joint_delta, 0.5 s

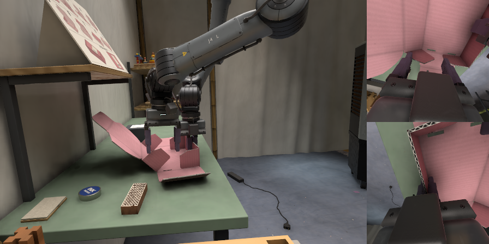R joints 6 5 -58 67 -18 -64 -19, 267 11 19, 1 0 -100, 100 5 1, 7. L joints 7 14 -35 77 -41 -68 -12, 375 112 79, 5 0 -100, -100 -6 -5, 78. Torso joints 659. Base. Camera 396 766 268, -13 -98 -17, -99 14 -6

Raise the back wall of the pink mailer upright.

R500496498488506506503493 L477503502518492491508499 T499 B500500500
